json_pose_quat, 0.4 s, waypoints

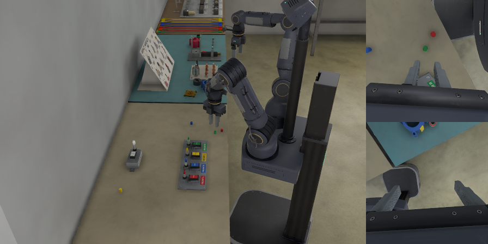R 377 -389 246, 0 0 -100, 0 -100 0, 110. L 330 92 78, 0 1 -100, -95 31 0, 28. Base. Camera -231 1576 1177, 37 -74 -57, -90 -43 -3
{"right": {"position": [0.377, -0.389, 0.246], "rotation": [0.001, 1.000, -0.001, -0.001], "gripper": 0.110}, "left": {"position": [0.330, 0.092, 0.078], "rotation": [0.003, -0.589, 0.808, 0.003], "gripper": 0.028}, "base": [0.000, 0.000, 0.000]}

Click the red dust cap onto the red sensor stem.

{"right": {"position": [0.377, -0.390, 0.246], "rotation": [0.001, 1.000, -0.001, 0.000]}, "left": {"position": [0.305, 0.044, 0.054], "rotation": [0.001, -0.706, 0.708, 0.002]}}
